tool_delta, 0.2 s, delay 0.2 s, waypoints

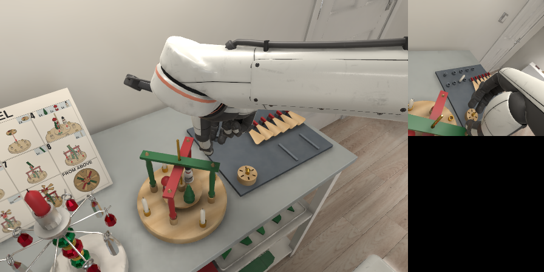R 24 417 427, -1 100 5, 45 -4 89, 24, tips 21 44 176, 34 89 178, 9 89 178, -14 57 94, -30 55 85. Base. Camera 644, 1 68 73, 100 -1 0

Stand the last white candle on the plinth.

R508538503500502482501t500500500i500500500m500500500r500500500l500500500 B500500500
